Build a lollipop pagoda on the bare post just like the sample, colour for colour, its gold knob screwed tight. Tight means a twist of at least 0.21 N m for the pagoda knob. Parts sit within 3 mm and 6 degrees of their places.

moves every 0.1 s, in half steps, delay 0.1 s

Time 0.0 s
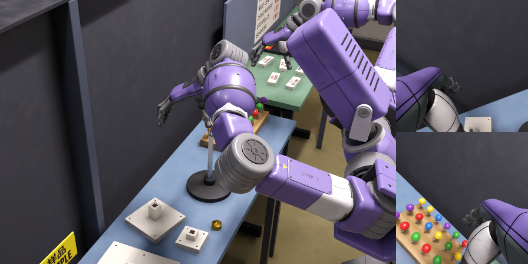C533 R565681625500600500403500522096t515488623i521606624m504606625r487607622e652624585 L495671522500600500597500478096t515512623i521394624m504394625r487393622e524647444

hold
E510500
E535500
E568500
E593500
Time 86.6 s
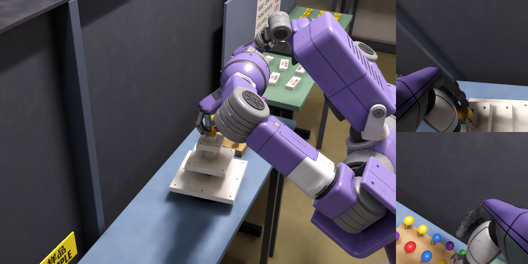C533 R541690619500600500411500545028t515525624i524568625m506568625r490540566e632670613 L513691543500600500599500516017t516469623i523437624m505435624r490460563e523639472

L498498498500604500500t502471488i498512496m500515494
L498498500502606500500t501473490i499511497m500513495r500500497
L498498500502606500500t500476491i499509498m501512496r500499497e469542412
L498498500502606500500t499479492i499508498m501510496
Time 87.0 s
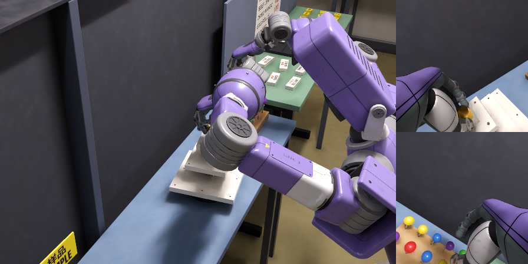C533 R540690619500600500411500545028t515525624i524568625m506568625r490540566e632670613 L513691542500600500583499445018t517469624i523437624m505436625r490460559e516646455

L498500500502606500500t498482494i499505498m500508497r500499498
L498500500502606500500t498486496i499504499m500506498r500499498
L498500502502608500500t498488497i500502500m500505498e484552480
L496500503502604500500t498489497r500499499
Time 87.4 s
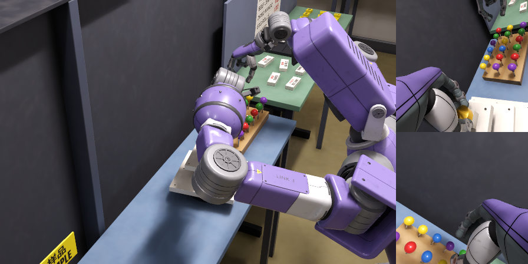C533 R540690619500600500411500545028t515525624i524568625m506568625r490540566e632670613 L513691542500600499522499403019t516470624i523436625m506435625r490458557e512657445

L496500503502600500500t498491497i500502499m500504498
L498500502502588500500t499497499i500501499m500501499
L499500504502566498500t500500499i500499500m500499500r500501501
L499500504502524498500t500501500i500498500
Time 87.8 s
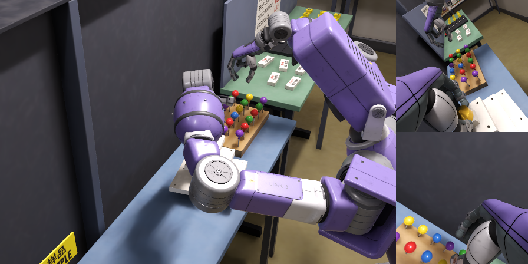C533 R540690619500600500411500545028t515525624i524568625m506568625r490540566e632670613 L513691542500600500463500407021t517472624i524436624m506435625r490458556e510665451

L498500502500480500500t499501500i499497500m500498500e502486489
L500500500498438500500t499500500i500497500m500497500
L502500500500410500500t499501500i500498500m500497500
L502500500500398500500i500500501
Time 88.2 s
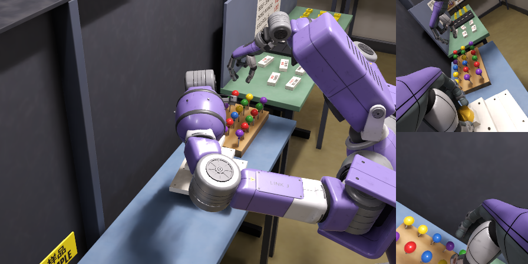C533 R540690619500600500411500545028t515525624i524568625m506568625r490540566e632671613 L513691542500600499499499400026t516474624i523433625m506432625r490459557e511660446

L500500500502398500500i500501500
L500500502502396500500e519438519
L500498502500396500500t500501500i500499500r500500502
L500498502500396500500t499501500m500499500r500501505
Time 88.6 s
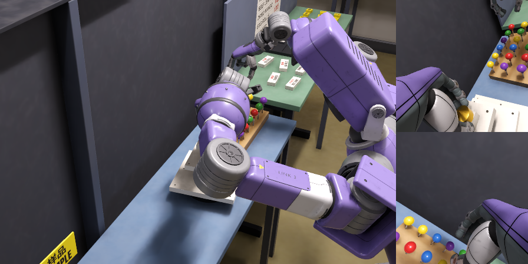C533 R540690619500600500411500545028t515525624i524568625m506568625r490540566e632670613 L513691542500600500566500425027t516475624i523434625m506431625r490459558e514648449

L500500502500394500500i500498500r500501506
L500500500500392500500i500498500r500501506e521478588
L502500500498394500500t500497500i500502500m500502500r500500505
L502502500498394498500t500495500m500505500r500500503
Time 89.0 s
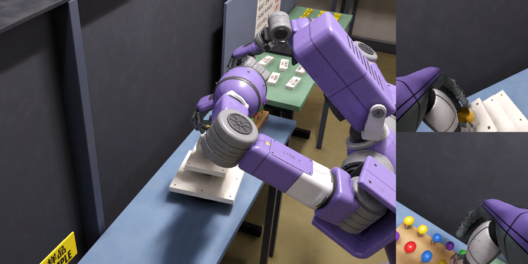C533 R540690619500600500411500545028t515525624i524568625m506568625r490540566e632670613 L512691542500600501600500490029t515475624i523432625m506431625r490460565e519643466

L502500502498398500500i500503500
L502502500498414500500t500499500i500499500m500499500e532492572
L502502500498434498500t501491498i500502500m500502499r500500499e533484553
L500500500498464498500t502481494i499508498m500507497r500500497
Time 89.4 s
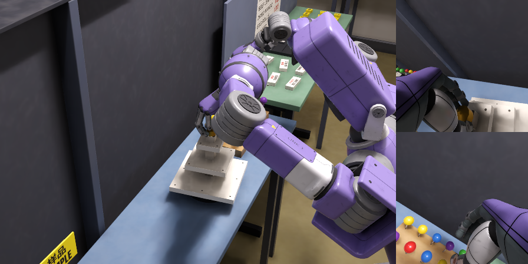C533 R540690619500600500411500545028t515525624i524568625m506568625r490540566e632670613 L513691542500600501587500549023t515472624i523434625m506433625r490460566e525641480

Lt503471488i498514495m499513494
L500500500500498500500t504471488m499514494r500500497
Li499513496m499514494r500500497
Lt503473489m500514495r500500497
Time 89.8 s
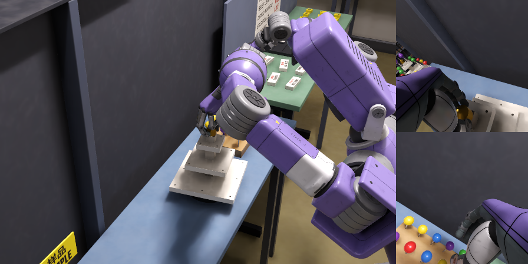C533 R540690619500600500411500545028t515525624i524568625m506568625r490540566e632670613 L513691543500600500584500555018t515469623i523436624m506435624r490460562e526641482

L500498498500502500500t503474490i499511497m500513495r500500497
L500498498500516500500t502476491i498510497r500500497
L500500500500536500500t502479493i498508498m499510497e491492473
L498500500500564500500t501482494i498507498m499508497r500499497
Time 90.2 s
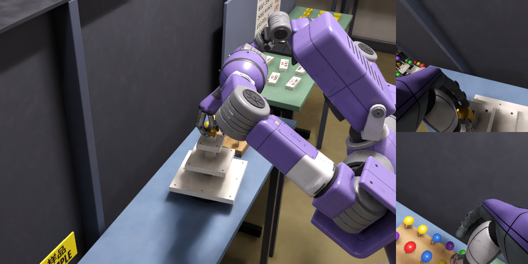C533 R540690619500600500411500545028t515525624i524568625m506568625r490540566e632670613 L513691543500600500590500544018t516469624i524437625m506435625r490460559e525640479

L498500498500588498500t501485495i499506498
L498500498500604498500t500487496i499505499m500507498e466506410
L500500498502606500500t500487496i499504499m501506498r500499499
L500500500502604500500t500485496i499505499
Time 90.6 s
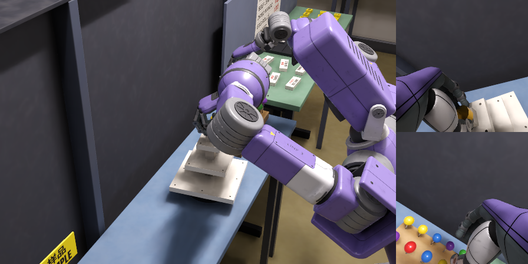C533 R540690619500600500411500545028t515525624i524568625m506568625r490540566e632670613 L513691542500600500598500478019t516470624i523436625m506435625r490459556e519641463

L498500500502604500500t499486496r499498499e469542414
L498500500500604500500
L500500500500606500500
L498500500502606498500t499487496i500504499m500505498e480556457
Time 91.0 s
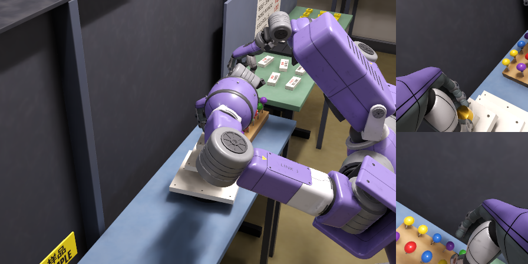C533 R540690619500600500411500545028t515525624i524568625m506568625r490540566e632670613 L513691542500600499557499418019t516470624i523437625m506435625r489457555e513651448

L498500500502604498500
L498500502502604500500
L498500502502604500500t499491498i499502499m500504499
L498500502502588498500t500497500i500501500m500501500e492534536
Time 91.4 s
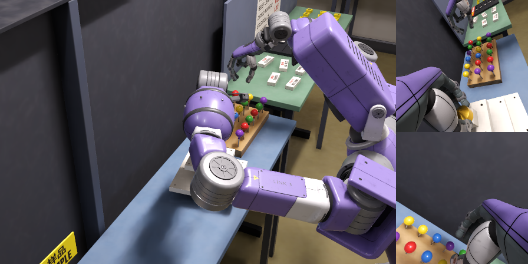C533 R540690619500600500411500545028t515525624i524568625m506568625r490540566e632671613 L513691542499600499487499401019t516471624i524437625m507435625r489457555e510662447

L498500502502564498500t500501500i500499500m500499500
L500500502502522498500i500499500
L500502502500480498500t499501500i500498500m500498500
L500500502498438500500t499501499i500497500m500497500
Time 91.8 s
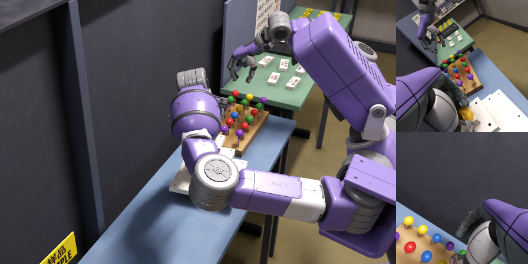C533 R540690619500600500411500545028t515525624i524568625m506568625r490540566e632670613 L513691542500600500468500405023t517473624i524435625m507434625r489457555e510664450

L500500502498412500500t499502499i500497500
L502500500500398500500e515444471
L502500500502396500500
L500498502502396500500
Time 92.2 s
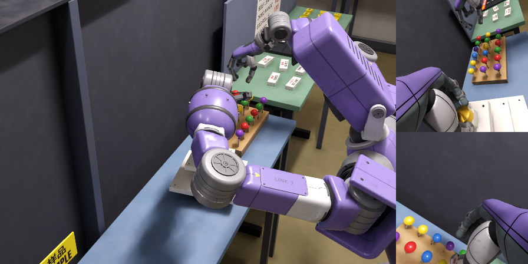C533 R540690619500600500411500545028t515525624i524568625m506568625r490540566e632670613 L513691542500600499534499406028t516475624i524432625m507432625r489457555e513654445

L500498502500394500500i500499500r500502504
L500500502500394500500t500501501m500499500r501503506e525444563
L500500502500394500500t499501501r501502507e521464578
L500500500498396500500r500501506
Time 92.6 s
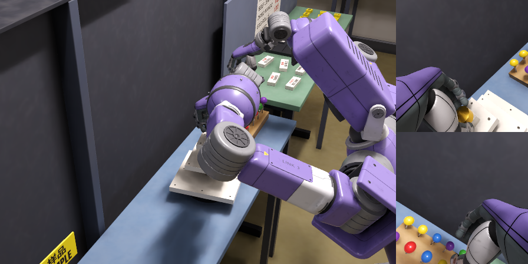C533 R540690619500600500411500545028t515525624i524568625m506568625r490540566e632670613 L513691542500600501589500454029t515476624i524431625m507431625r490459561e517644456

L502502500498394500500t500498500i500502500m500502500r500500505
L502500500498394500500t500495500i500504500m500504500
L502500500498398500500t500495500
L502502500498412498500t500499500i500499500m500499500
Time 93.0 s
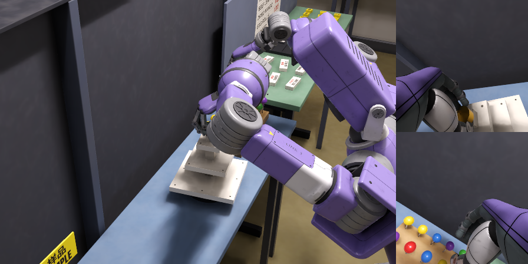C533 R540690619500600500411500545028t515525624i524568625m506568625r490540566e632671613 L513691542500600501596500527024t515474625i524435625m507434625r490459566e522642475

L502502502498438498500t501491498i499502499m500502499r500500499e529490552
L502502500498480498500t502481494i499507498m499507497r500500497e521478517
L502498500500522500500t503470488i498515495m499515494
L500500498500562500500t503470487i498515495m499516493r500500497
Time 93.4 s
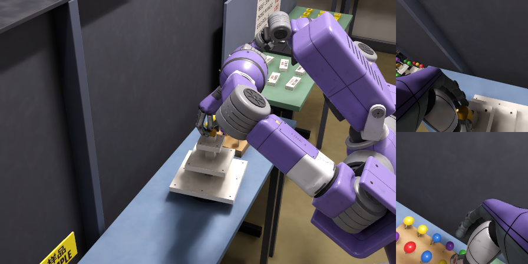C533 R540690619500600500411500545028t515525624i524568625m506568625r490540566e632670613 L513691543500600500590500544018t516469624i524436624m506434624r490459563e526639479

L498500498500588500500t502471488m499515494r500500497
L500498498500602500500t501472489i498513496
L500498498500606500500t501474490i499511497m500512496r500500497
L498500498500606500500t500477491i499510497m501511496
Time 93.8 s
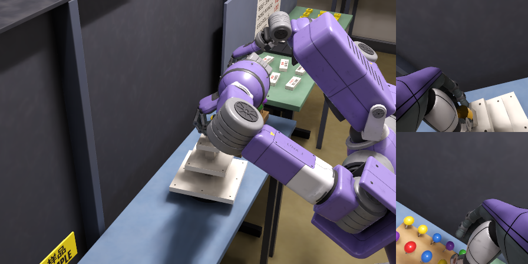C533 R540690619500600500411500545028t515525624i524568625m506568625r490540566e632670613 L513691542500600500598500479017t517469624i523437624m505436624r490459560e519642464

L498500498500606500500t499481493i499508498m501509497r500499497e469542412
L498500500502606500500t499484494i499506498m500507497r500499497
L498500500502606498500t498487496i499504499m500506498
L498500500502606498500t498489497i499503499m500505498r500499498e482552456
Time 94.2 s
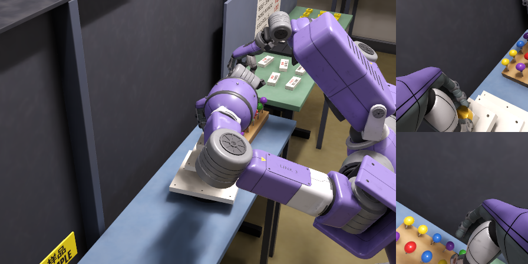C533 R540690619500600500411500545028t515525624i524568625m506568625r490540566e632670613 L513691542500600499558499418018t516470624i524437625m506435625r490458557e513652448

L498500500502608500500
L498500500502608500500t498487496r500499499
L496500503502600500500t498490497i500503499m500504498
L496500503502588500500t499497500i500501500m500501500
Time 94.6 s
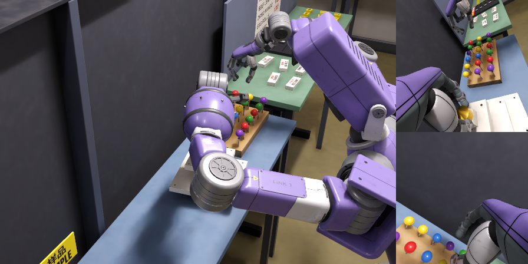C533 R540690619500600500411500545028t515525624i524568625m506568625r490540566e632670613 L513691542500600499487499401019t517471624i523437625m506436624r490457555e510662447

L498498502502570500500t499501500i500499500m500499500r500501501
L498500502502540500500t498501500i500499500m500498500
Lt498501499i500498500m500497500
Lt498501499i500498500m500497500
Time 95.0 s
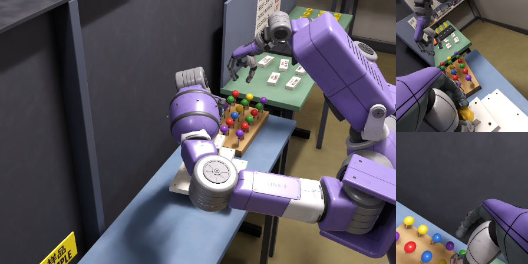C533 R540690619500600500411500545028t515525624i524568625m506568625r490540566e632670613 L513691542500600501457501410024t517474624i523435625m506434624r490458556e509666452

Li500498500
L502500502500498498500i500499500e500494498
L500500500498484498500e502486489
L500500500498464500500
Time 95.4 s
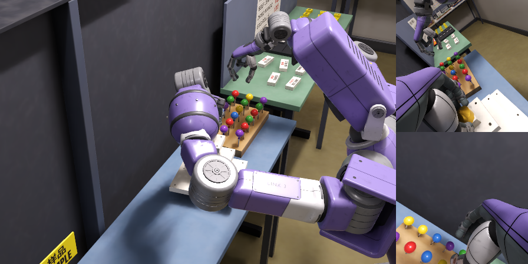C533 R540690619500600500411500545028t515525624i524568625m506568625r490540566e632670613 L513691542501600500460500408027t516475624i523433625m506432625r490458556e510665452

L500500500500434502500
L500498500500410502500
L502498498500398500500
L502500500502396498500t500500501i500499500r500501502e517440495
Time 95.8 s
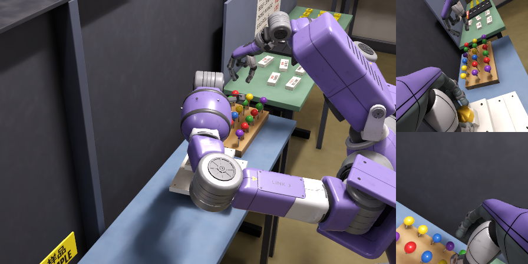C533 R540690619500600500411500545028t515525624i524568625m506568625r490540566e632670613 L513691542500600499517499401027t516475624i523433625m506432625r490458556e511658446

L500500502502396500500m500499500r500501505
L500498502500396500500i500498500r500501507
L500500502500396500500t499500500m500499501r500501506
L500500502500394500500r500500505e527450577
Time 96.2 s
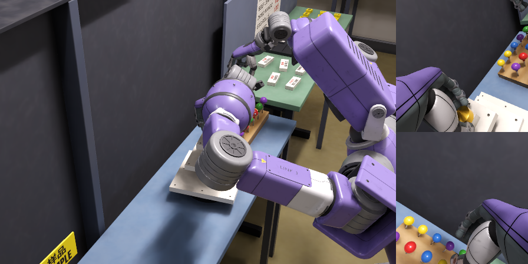C533 R540690619500600500411500545028t515525624i524568625m506568625r490540566e632670613 L513691542501600500579500438029t516475625i523431625m506431625r490460563e515646453

L500500500500394500500
L502500500498394500500
L502502500498396500500e536480593
L502500502498398500500
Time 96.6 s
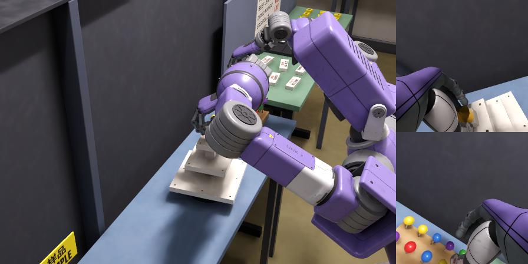C533 R540690619500600500411500545028t515525624i524568625m506568625r490540566e632670613 L513691542500600501600500508029t515475624i523431625m506431626r490459566e522640470

L502498502498412498500
L502502502498434498500
L502502500498462500500
hold
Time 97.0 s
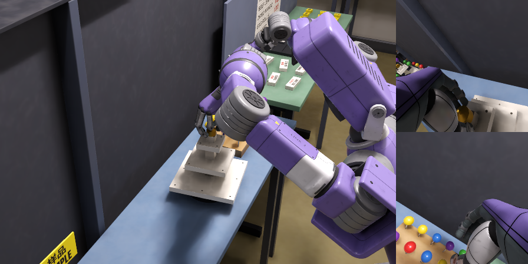C533 R540690619500600500411500545028t515525624i524568625m506568625r490540566e632670613 L513691542500600500584500555029t515475624i523431625m506431626r490459566e526641482

hold
hold
Lt500497500i500501501m500503500
Lt500494500i500503501m500505500
L500502498i500504500m500506500
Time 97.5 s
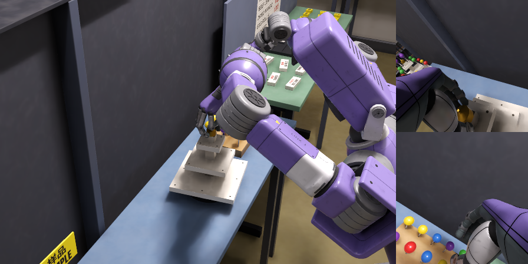C533 R540690619500600500411500545028t515525624i524568625m506568625r490540566e632670613 L513691542500600500583500555025t515473625i524432626m506433626r490459566e526641482

Lt500495500i500506500m500506500
Lt500501500i500506500m500500499
L500500500t500498499i500501500m500502499
Lt501484496i499506498m500508497r500500499
Lt503472490i498511496m499514495r500500497
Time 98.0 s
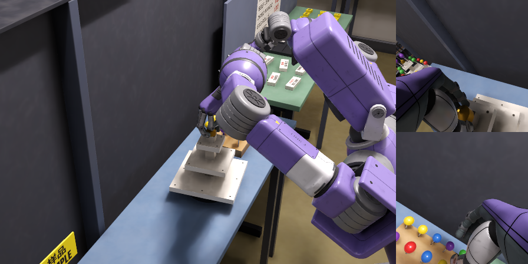C533 R540690619500600500411500545028t515525624i524568625m506568625r490540566e632670613 L513691542500600500584500555021t515472625i524436626m506436625r490459566e526641482

Li498512496
Lr500500497
L500500500500502498500t501475491m500514495r500500497
L500500500500516498500e500490486
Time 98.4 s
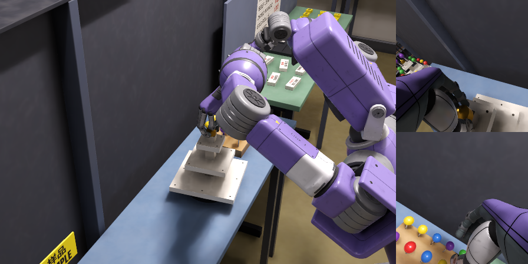C533 R540690619500600500411500545028t515525624i524568625m506568625r490540566e632670613 L513691542500600500584500555018t516470624i523436626m506436626r490459562e526641482

L500500498502530500500i498512496r500500497
L500500498502536500500t501473490i498513495m499514494
L500500500500538500500t500469487i498515494m499515493r500499497
L500500500500540500500t500466486i498517494m499516493
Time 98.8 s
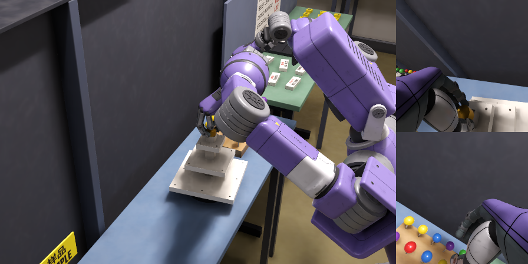C533 R540690619500600500411500545028t515525624i524568625m506568625r490540566e632670613 L513691542500600500594500534018t518470625i523436625m505438625r490459559e524639477

L500500500500540500500t500465484m500516492r500499498
L500500500500540500500t499465484r500499498
L500500500500536500500i498518493
L498500500502524500500
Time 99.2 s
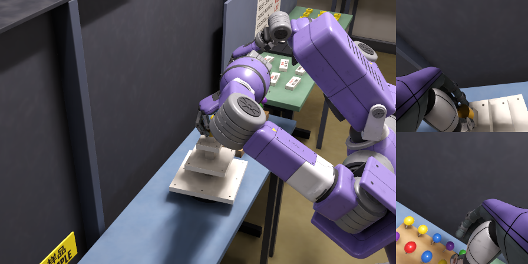C533 R540690619500600500411500545028t515525624i524568625m506568625r490540566e632670613 L513691542500600500600500507018t518470624i523436626m505438625r490458556e522640470

hold
Lt497466485m500515493r500499500
hold
L498500502500502500500
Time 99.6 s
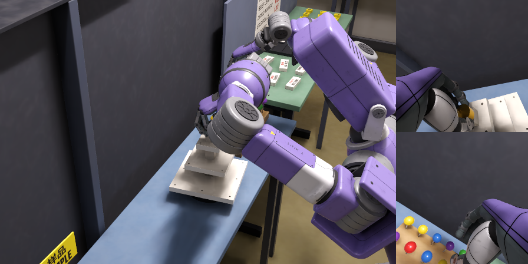C533 R540690619500600500411500545028t515525624i524568625m506568625r490540566e632670613 L513691542500600500600500502017t516469624i523436625m505439625r490457556e521640469

L500498502500510500500
L500498500500520500500
L500500500500526500500e494500477
L500500500500528500500
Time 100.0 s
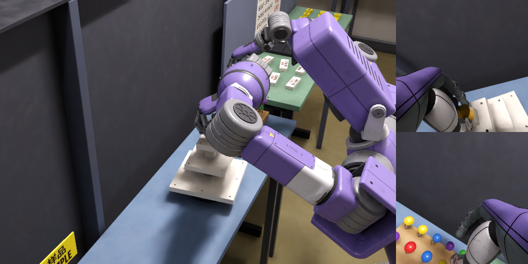C533 R540690619500600500411500545028t515525624i524568625m506568625r490540566e632670613 L513691542500600500600500491017t515469624i523435625m505439625r490457556e520641466

L500498500500528500500
L500498500500530500500
L500500500500528500500
L500500500500528500500
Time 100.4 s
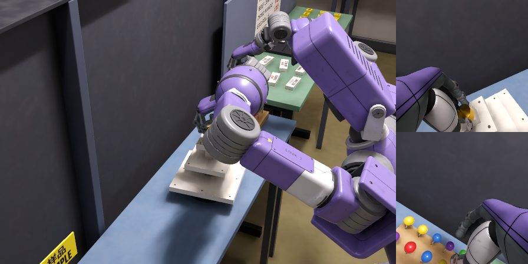C533 R540690619500600500411500545028t515525624i524568625m506568625r490540566e632670613 L513691541500600500596500471017t516469624i523435625m505440625r490457556e518642461

L500498500502528500500
L500498500500528500500t498466485i498520493m501513494
L500498500500518498500
hold
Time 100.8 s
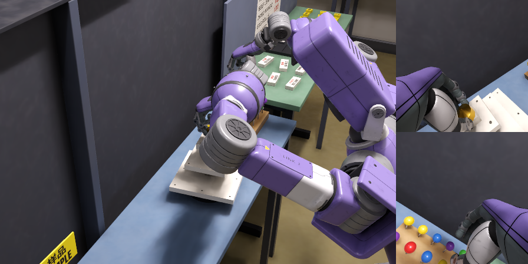C533 R540690619500600500411500545028t515525624i524568625m506568625r490540566e632670613 L512691541500600500590500456017t516469624i524435626m506440625r490457556e517644456

hold
L503500504
L500500500500500500500m500512495
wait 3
L500500500500500500500
hold
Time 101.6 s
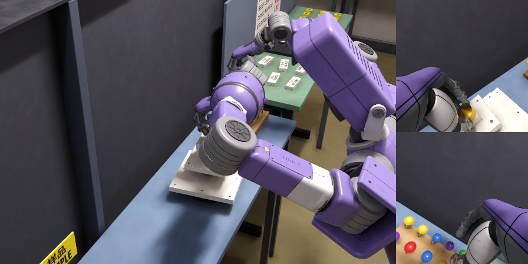C533 R540690619500600500411500545028t515525624i524568625m506568625r490540566e632670613 L512691541500600500590500456017t516469624i525435626m507440625r490457556e516644456

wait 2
Lt499468487m499511495
Lt497484495i498510497m499505498
Lt500501500i500499500m500500501
Lm500499500
Lt500501500i500498500m501498500
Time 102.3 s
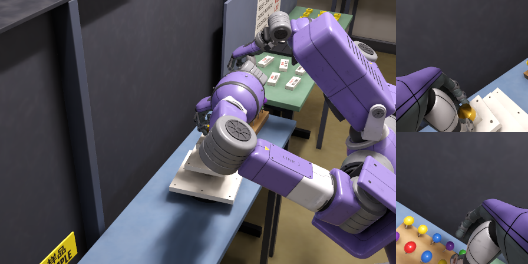C533 R540690619500600500411500545028t515525624i524568625m506568625r490540566e632670613 L512691541500600500590500456020t517471625i525433626m507439626r490457556e517644456

Lt500501500i500498500m500497500
Lt500503500i500497500m500496500
Lt499507499i500494499m500490499r500502504
Lt499506500i499496500m500493500r500501505
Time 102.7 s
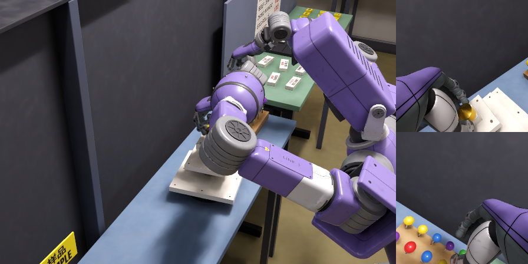C533 R540690619500600500411500545028t515525624i524568625m506568625r490540566e632670613 L512691541500600500590500456028t516475625i525430626m507434625r490457557e516644456

Lt499503500i499499500r500501505
Lt499501500m499499500r500501505
R488502492500496500500 L499488496500502500500t499504500i500497500m499496500r500501505
R470504477500490500500 L499468492500506500500r500501504
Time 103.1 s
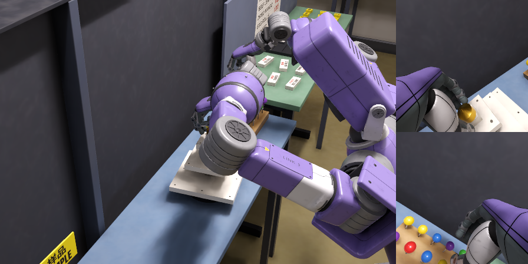C533 R540690619500600500410500545028t515525624i524568625m506568625r490540566e631670613 L512691541500600500590500456035t515479624i524428626m506428625r490459564e516644456

R449514460500480500500 L486464468502510500500i500497500e491514461
R433532451500472500500 L472478432500514500500t500501500e485532423
R424538444500466500500 L459496403500518500500e489540388
R423530442500464500500 L458504398500522500500e502536380
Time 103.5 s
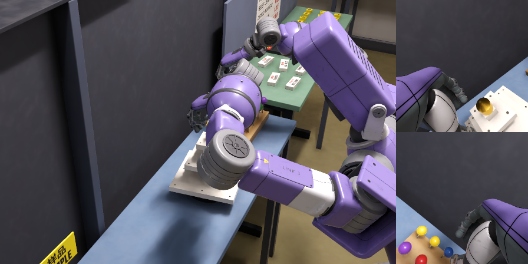C533 R527696609500600500404500527029t515525624i524569625m506569625r490540566e621671613 L507686529500600500585500447041t515482624i524425626m506425626r490459566e515649441

R430538447500464500500 L458504396500524498500
R440562455500462502500 L456504394500526498500
R458580471500466502500 L456504394500528500500
R479582483500474500500 L458502394500530500500
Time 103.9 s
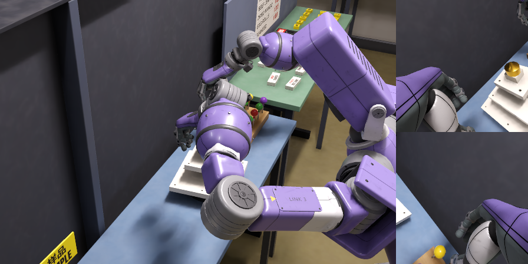C533 R514707600500600500400500501029t515525624i524569625m506569625r490540566e610676611 L498687507500600501574500432042t515482624i524425626m506425626r490459566e519658416

R493558493500486500500 L458500396498530500500e543536409
R498530498 L455500392498530500500e547532419
R500506500500498502500 L456500394500528500500e545532431
L458500394500526498500e540530447
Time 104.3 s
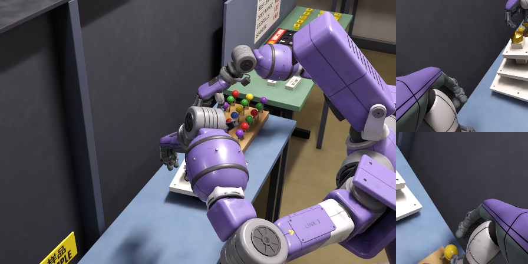C533 R513715599500600500400500495029t515525624i524569625m506569625r490540566e610680611 L489687485500600501558501418042t515482624i524425626m506425626r490459566e528666399

L458500396498526500500e535522457
L456502396498524500500e531518466
L460512407498520500500e526514473
L469524426500516500500
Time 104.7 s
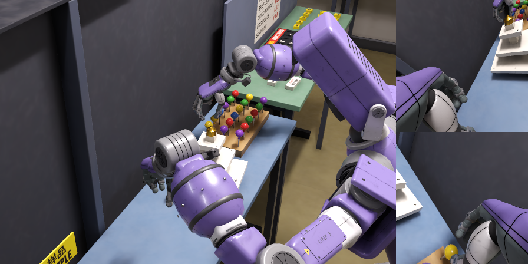C533 R514715599500600500400500494029t515525624i524569625m506569625r490540566e610680611 L481688463500600501543500410042t515482624i524425626m506425626r490459566e535670392

L482522454
L492512479498504500500
R500500502
hold
